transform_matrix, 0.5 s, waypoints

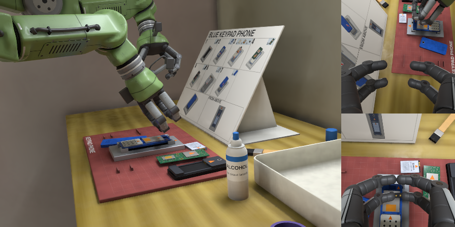R 551 -27 63, 47 -1 -88, -2 -100 0, 0, tips 18 -10 128, 18 5 127, -18 13 131, -18 -14 130. L 617 188 148, 0 -53 -85, -100 1 0, 38, tips 18 27 130, 18 -27 131, -18 -27 130, -18 27 130. Camera 275 -785 275, 34 91 -22, 93 -36 -8
right matrix: 0.881 -0.017 0.472 0.551 -0.013 -1.000 -0.010 -0.027 0.472 0.003 -0.881 0.063; gripper: 0.000; thumb: 0.018 -0.010 0.128; index: 0.018 0.005 0.127; middle: -0.018 0.013 0.131; ring: -0.018 -0.014 0.130
left matrix: -0.005 -1.000 -0.005 0.617 -0.850 0.007 -0.527 0.188 0.527 0.002 -0.850 0.148; gripper: 0.038; thumb: 0.018 0.027 0.130; index: 0.018 -0.027 0.131; middle: -0.018 -0.027 0.130; ring: -0.018 0.027 0.130

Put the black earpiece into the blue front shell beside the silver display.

right matrix: 0.878 -0.072 0.473 0.563 -0.064 -0.997 -0.034 -0.013 0.474 -0.001 -0.880 0.054; thumb: 0.018 -0.010 0.127; index: 0.018 0.006 0.126; middle: -0.018 0.006 0.126; ring: -0.018 -0.006 0.126
left matrix: -0.005 -1.000 -0.005 0.616 -0.849 0.007 -0.528 0.189 0.528 0.001 -0.849 0.148; index: 0.018 -0.027 0.130; middle: -0.018 -0.027 0.131; ring: -0.018 0.027 0.131
